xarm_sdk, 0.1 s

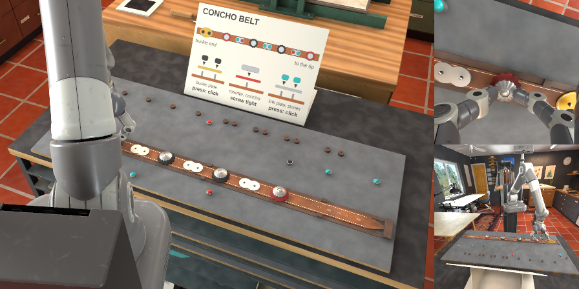R 529 136 48, 0 0 -100, 9 100 0, 20, tips 0 -24 175, 30 107 171, 0 19 177, -30 100 173. Base. Camera -344 -231 958, 69 5 -73, 7 -100 1
arm.set_servo_cartesian([528.6, 136.2, 48.1, 179.9, 0.3, 174.8])
arm.set_gripper_position(111)
arm.move_thumb(0.0, -24.2, 174.7)
arm.move_index(30.3, 106.9, 171.0)
arm.move_middle(0.0, 18.9, 176.7)
arm.move_ring(-30.3, 100.3, 173.3)
base.move(0.0, 0.0, 0.0)

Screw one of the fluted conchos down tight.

arm.set_servo_cartesian([529.3, 135.5, 47.0, 179.9, 0.3, 146.8])
arm.set_gripper_position(28)
arm.move_thumb(0.0, -22.3, 174.2)
arm.move_index(30.3, 111.3, 167.7)
arm.move_middle(0.0, 16.2, 175.6)
arm.move_ring(-30.3, 99.7, 173.4)
